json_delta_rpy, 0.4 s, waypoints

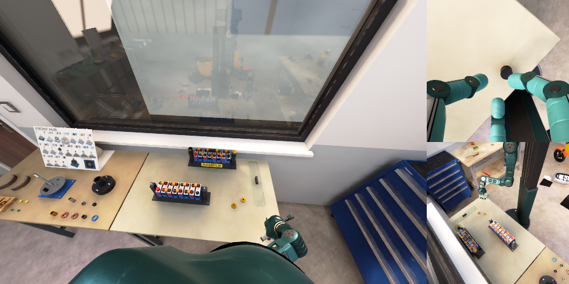R 387 -90 900, -1 2 -100, -83 -56 -1, 30, tips 0 -23 152, 20 12 152, -21 12 153. Base. Head 34 46. Camera 96 45 1731, 57 39 -72, 56 -83 0

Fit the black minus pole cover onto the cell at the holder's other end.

{"arm": {"position": {"x": -1.3, "y": -14.2, "z": -5.2}, "rotation": {"roll": -0.9, "pitch": -0.7, "yaw": -2.1}, "thumb": {"thumb_x": 0.0, "thumb_y": 0.2, "thumb_z": 0.0}, "index": {"index_x": -0.1, "index_y": -0.4, "index_z": -0.1}, "middle": {"middle_x": -0.1, "middle_y": -0.2, "middle_z": -0.9}}, "base": {"forward": -0.4, "left": 0.0, "turn_left": 0.0}}
